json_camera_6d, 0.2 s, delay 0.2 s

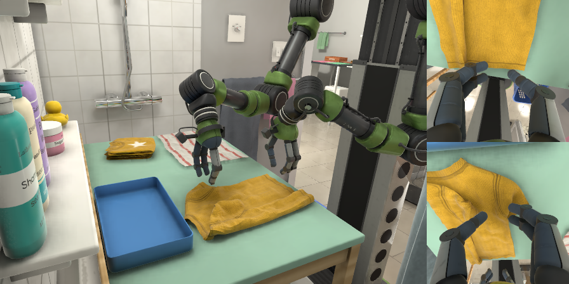R -16 88 807, -3 94 34, -46 -31 83, 36, tips 0 -27 145, 12 26 146, -12 26 146. L 197 70 889, -3 94 34, -52 -30 80, 34, tips 0 26 145, 12 -25 147, -12 -25 146. Base. Camera 1238, 3 -94 -34
{"right": {"position": [-0.016, 0.088, 0.807], "rotation": [-0.890, 0.132, -0.437, -0.456, -0.309, 0.834], "gripper": 0.036, "thumb": [0.000, -0.027, 0.145], "index": [0.012, 0.026, 0.146], "middle": [-0.012, 0.026, 0.146]}, "left": {"position": [0.197, 0.070, 0.889], "rotation": [-0.852, 0.150, -0.502, -0.523, -0.301, 0.797], "gripper": 0.034, "thumb": [0.000, 0.026, 0.145], "index": [0.012, -0.025, 0.147], "middle": [-0.012, -0.025, 0.146]}, "base": [0.000, 0.000, 0.000]}

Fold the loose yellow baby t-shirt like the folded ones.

{"right": {"position": [-0.035, 0.060, 0.847], "rotation": [-0.902, 0.118, -0.415, -0.431, -0.318, 0.844], "gripper": 0.036, "thumb": [0.000, -0.027, 0.145], "index": [0.012, 0.026, 0.146], "middle": [-0.012, 0.026, 0.146]}, "left": {"position": [0.171, 0.042, 0.925], "rotation": [-0.842, 0.152, -0.517, -0.538, -0.305, 0.786], "gripper": 0.034, "thumb": [0.000, 0.027, 0.146], "index": [0.012, -0.026, 0.147], "middle": [-0.012, -0.025, 0.147]}, "base": [0.000, 0.000, 0.000]}
